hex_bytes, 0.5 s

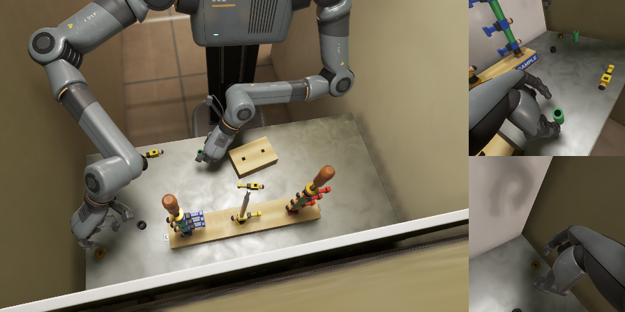R -307 778 117, 10 99 -10, -83 2 -55, 26, tips 17 17 123, 26 75 125, 6 43 74, -13 40 67. L -66 879 410, -36 91 19, 29 -9 95, 30, tips 17 -15 124, 26 -78 125, 6 -44 75, -13 -40 67. Camera 949, 4 91 41, 100 -4 0

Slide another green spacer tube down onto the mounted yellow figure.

800800800800800800BAB8008008008008008008008008008008008008008008B57FD80080AC3C7FE7C68017F7841800800800800800800800
